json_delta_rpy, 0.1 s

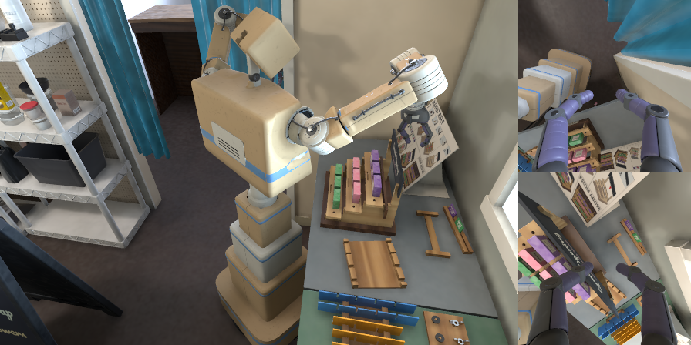R 428 -381 1137, 17 -17 -97, 5 -98 18, 34, tips 0 -26 146, 0 25 146. L 375 318 1137, -1 4 -100, 94 33 0, 34, tips 0 26 146, 0 -25 147. Base. Camera -563 -789 1813, 45 63 -64, 77 -63 -8

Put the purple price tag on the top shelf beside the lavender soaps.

{"right": {"position": {"x": 1.5, "y": -2.5, "z": 0.4}, "rotation": {"roll": 0.0, "pitch": -0.4, "yaw": -0.5}, "grip": 0.29, "thumb": {"thumb_x": 0.0, "thumb_y": -5.5, "thumb_z": 0.0}, "index": {"index_x": 0.0, "index_y": 5.6, "index_z": 0.0}}}
